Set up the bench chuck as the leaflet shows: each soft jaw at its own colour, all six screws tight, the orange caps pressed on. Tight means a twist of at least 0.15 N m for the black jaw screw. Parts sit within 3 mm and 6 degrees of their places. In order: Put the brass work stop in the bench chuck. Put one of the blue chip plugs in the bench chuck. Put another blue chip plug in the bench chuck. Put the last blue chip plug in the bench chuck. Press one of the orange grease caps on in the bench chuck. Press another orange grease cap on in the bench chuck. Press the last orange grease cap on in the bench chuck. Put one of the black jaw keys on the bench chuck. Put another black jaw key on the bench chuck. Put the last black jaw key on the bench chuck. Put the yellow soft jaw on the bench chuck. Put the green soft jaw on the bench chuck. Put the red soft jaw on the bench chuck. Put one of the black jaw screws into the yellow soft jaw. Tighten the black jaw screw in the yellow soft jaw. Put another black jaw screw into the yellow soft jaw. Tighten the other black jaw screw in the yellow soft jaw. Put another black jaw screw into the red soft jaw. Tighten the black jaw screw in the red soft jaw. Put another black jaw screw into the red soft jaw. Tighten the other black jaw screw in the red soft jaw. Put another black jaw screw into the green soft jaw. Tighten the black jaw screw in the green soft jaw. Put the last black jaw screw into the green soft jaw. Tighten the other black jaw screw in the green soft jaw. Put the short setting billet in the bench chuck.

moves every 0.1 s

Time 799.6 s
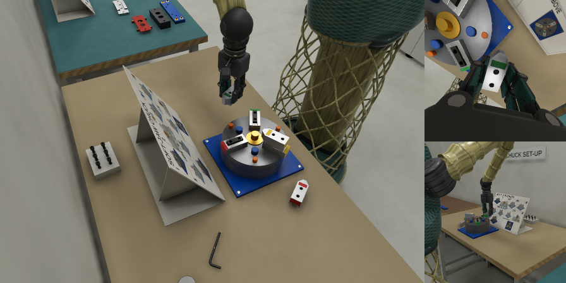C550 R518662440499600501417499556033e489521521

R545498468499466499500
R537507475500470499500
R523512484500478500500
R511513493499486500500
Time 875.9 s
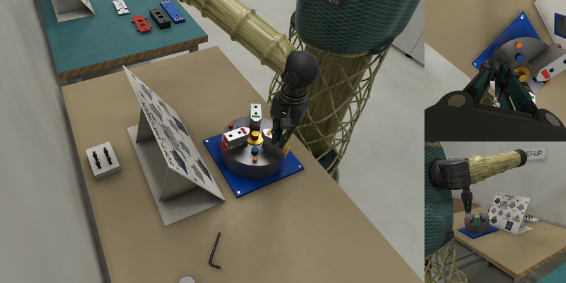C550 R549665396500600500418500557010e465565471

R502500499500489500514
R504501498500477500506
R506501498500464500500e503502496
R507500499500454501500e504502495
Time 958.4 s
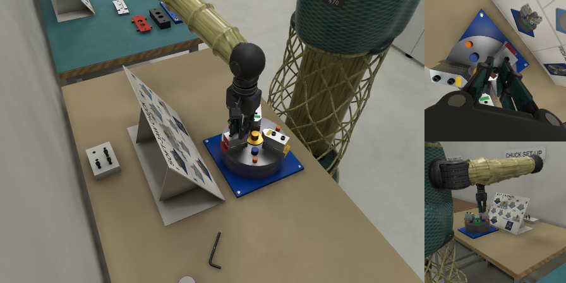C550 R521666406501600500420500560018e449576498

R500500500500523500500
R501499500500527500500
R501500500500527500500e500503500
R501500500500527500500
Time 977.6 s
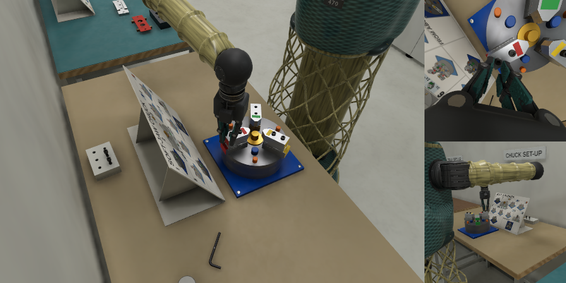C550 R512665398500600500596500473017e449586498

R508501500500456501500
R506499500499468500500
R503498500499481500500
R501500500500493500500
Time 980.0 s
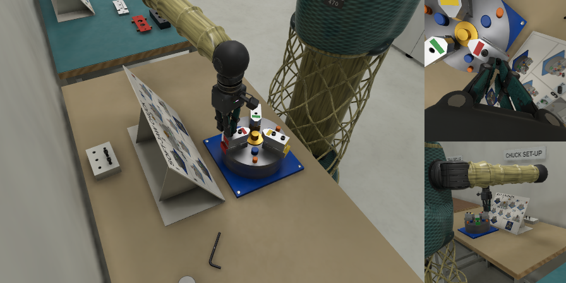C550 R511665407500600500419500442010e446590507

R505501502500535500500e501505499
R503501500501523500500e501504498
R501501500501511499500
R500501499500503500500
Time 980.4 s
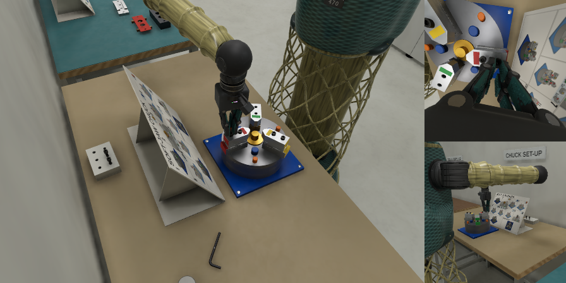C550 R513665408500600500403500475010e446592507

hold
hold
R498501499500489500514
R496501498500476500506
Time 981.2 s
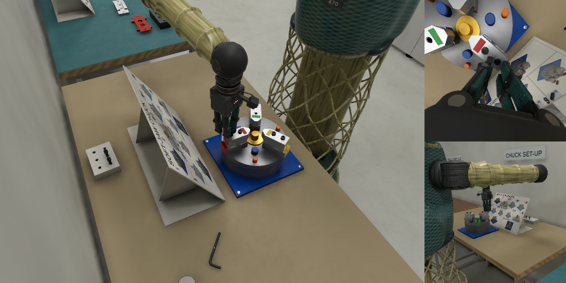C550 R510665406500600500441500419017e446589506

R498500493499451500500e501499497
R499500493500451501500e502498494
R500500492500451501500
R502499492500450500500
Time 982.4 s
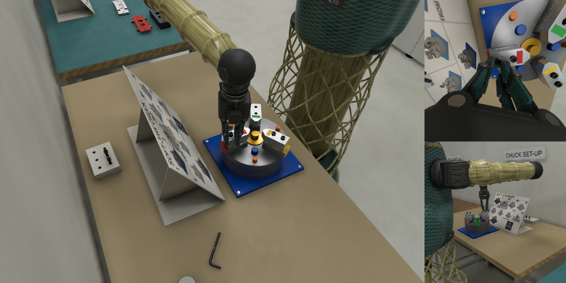C550 R514665398500600500600500507017e449585497

R504501501500481500500e499500498
R501498500500493500500
hold
R500500500
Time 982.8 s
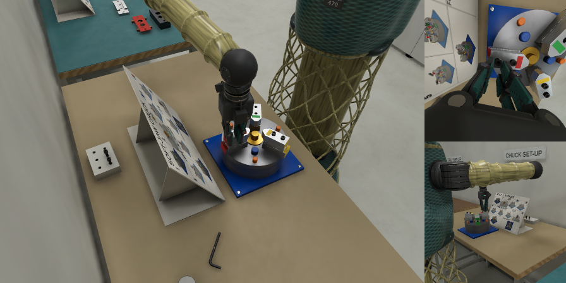C550 R515665398500600500597500524017e449585497

R500500500500500500483
R499500500500508500500
R497501499500519500500
R495501500500532500500e499504503
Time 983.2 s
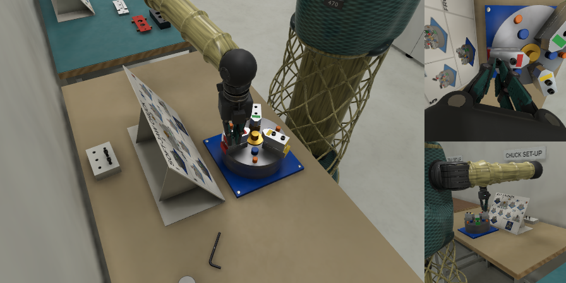C550 R514665398500600500599500511011e449584497

R493501501500544500500e498504505
R492501502500550500500e497503507
R492501503500551500500e498505506
R493501505500551500500e497503508
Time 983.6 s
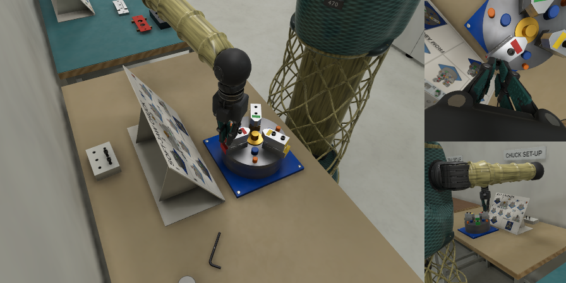C550 R511665399500600500582500443010e448586500

R494501506500551500500e497502508
R496501507501551500500e497505508
R497501508501551500500e497504508
R499501508501551500500e498503506
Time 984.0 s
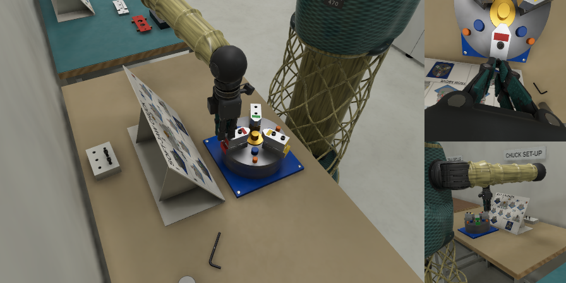C550 R509665402500600500518500402010e447588504

R500501508501550500500e498503506
R501501507500549500500e498503506
R503501507500548500500e498505506
R504501506501548499500e499507504
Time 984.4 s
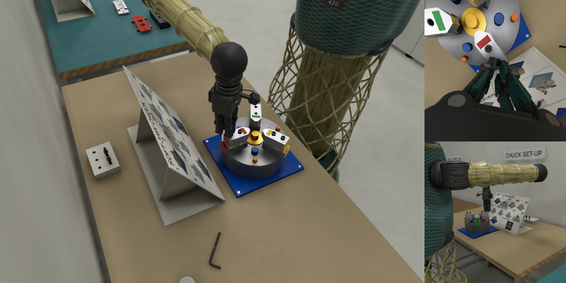C550 R510665406500600499446499416010e446589506

R505501505501549499500e499505503
R505501504500545500500e500504501
R505501502500535500500e501505499
R503501501501523500500
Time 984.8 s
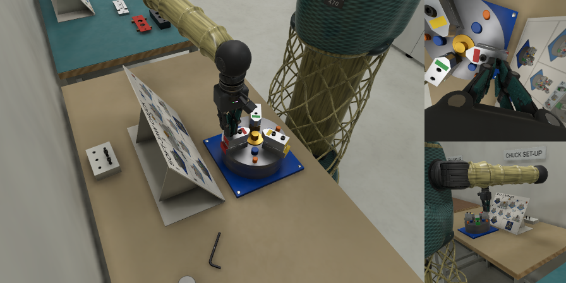C550 R512665408500600499406500466010e446591507

R501501500501511500500
hold
R499501500500500500500
hold
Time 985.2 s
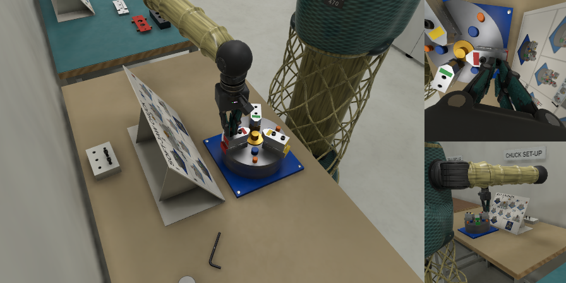C550 R513665408500600500403500476010e446592507

R498501499500495500515
R497501499500485500506
R495501498500472500500
R495500496500460501500e500497499
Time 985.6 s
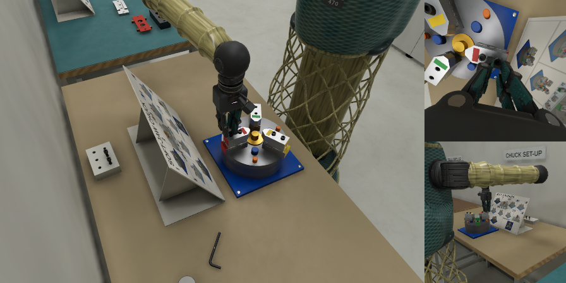C550 R511666407501600500411501454017e446591507

R495499495500454501500e501498497
R496499494500452500500e501497497
R497499493500451500500e501495496
R498500492500451500500e501495495
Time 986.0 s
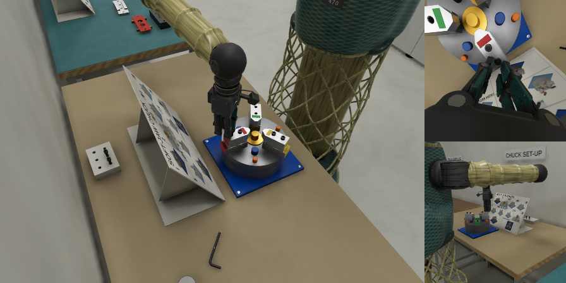C550 R509665405500600500464500407017e446589506

R499500492500451501500e502495493
R501500492499450501500e503496492
R503499492499450500500e503495492
R504499493500449500500e503498492
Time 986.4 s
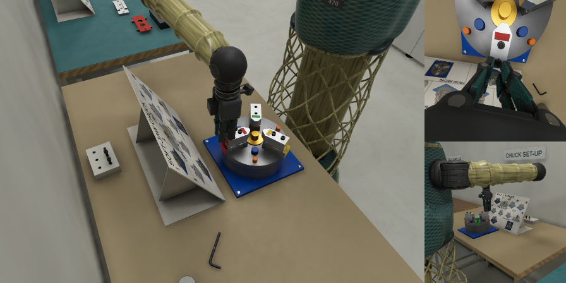C550 R509665401500600500538500408017e447587503

R505499493500449501500e504498490
R507501494500449501500e503498492
R508500496500449500500e503495492
R508500498500449500500e502495494
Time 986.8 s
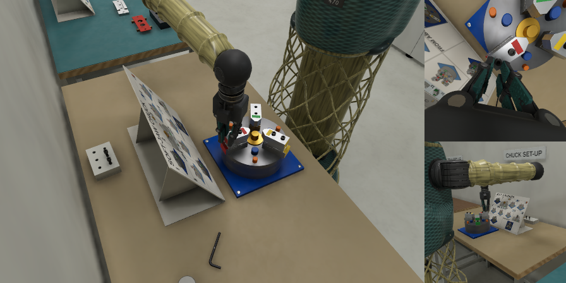C550 R512665399500600500592500462017e449586499

R508499499500451500500e502498495
R507498499500460500500e501498497
R505500500499473500500
R503501501500486500500
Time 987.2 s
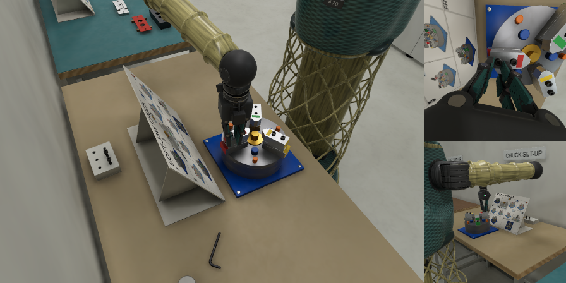C550 R515666398500600500598500521017e449585497

hold
hold
hold
R499500499500511500483
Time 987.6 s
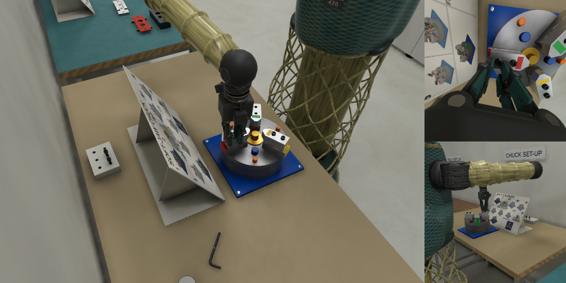C550 R515665398500600500597500525017e449585497

R496499499500524500500
R494499500500537500500e499503503
R492500501500546500500e497505507
R492500503500550500500e498504506
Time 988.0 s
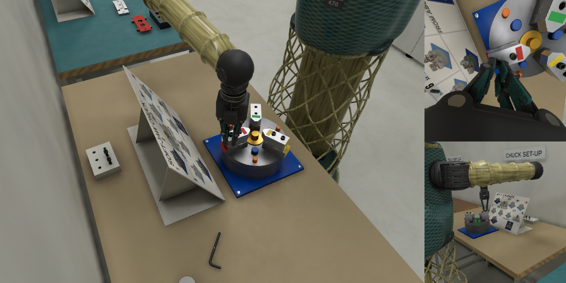C550 R513665398501600500596499473011e449586498

R493500504500551500500e498503506
R494500506500551500500e497502508
R495500507500551500500e497503508
R496500507501551500500e497504508
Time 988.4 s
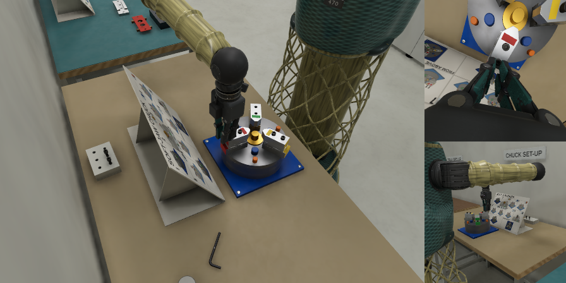C550 R510665401500600499549499413010e447587502

R498500508501551500500e497504508
R499500508501550500500e497503508
R501501508501549500500e498505506
R502501507500549500500e498504506
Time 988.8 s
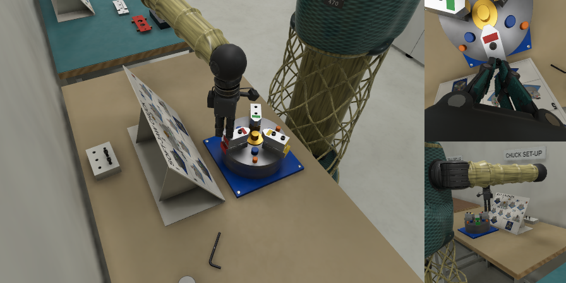C550 R509665404500600500474500403010e446589505

R503501507500549499500e498504506
R505501505501548499500e499504503
R506501504501548499500e500505501
R505501503500542500500e500505501
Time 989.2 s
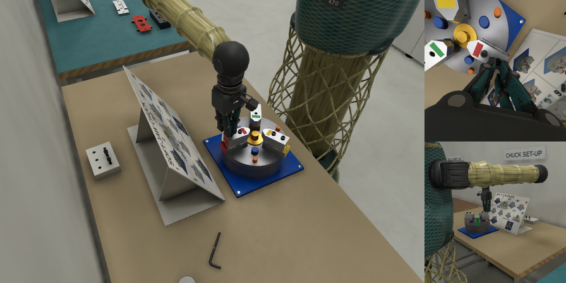C550 R511665407500600500416500446010e446591507

R504501501500532500500
R502501500501519500500
R500501500500507500500
R500501499500502500500
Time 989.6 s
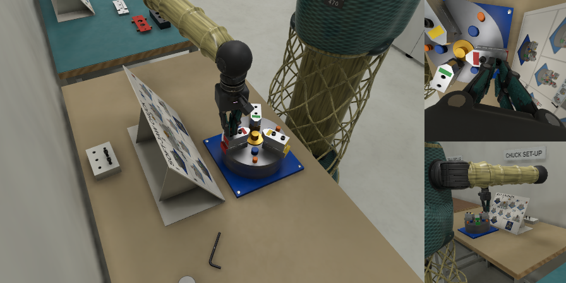C550 R513665408500600500403500475010e446591507

hold
R499501499500500500514
R498501499500492500506
R496501498500481500500
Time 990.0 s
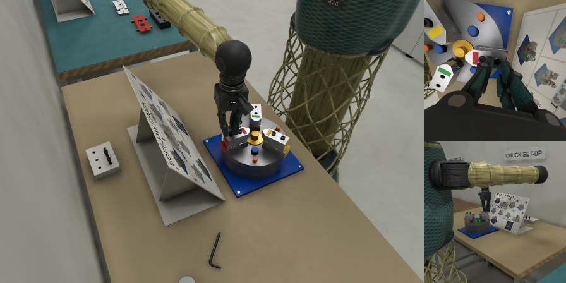C550 R512666408500600500404500471022e446591507

R496500497500468500500e500499500
R495499496500458501500e500497499
R495499495500453501500e500495498
R496499493500451500500e501495496
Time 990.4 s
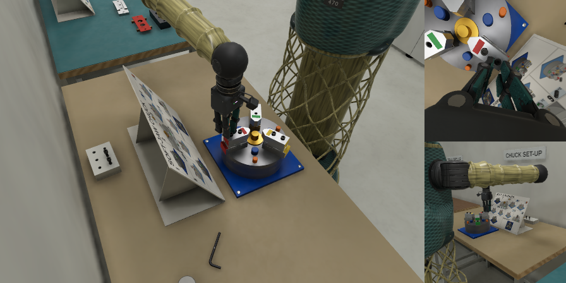C550 R510666406500600500436500423017e446590507

R497500493500451500500e501495496
R498500493500451501500e502496494
R500500492500451501500e502496493
R502499491500450500500e502496493
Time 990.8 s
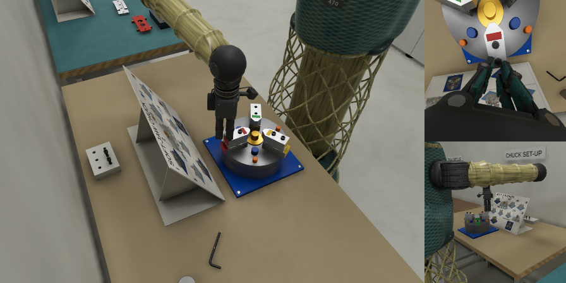C550 R509666403500600500506500400017e447588504

R503499492500449500500e503498492
R504499493499449500500e503495492
R506500494499449500500e503495492
R507500495500449501500e503498492
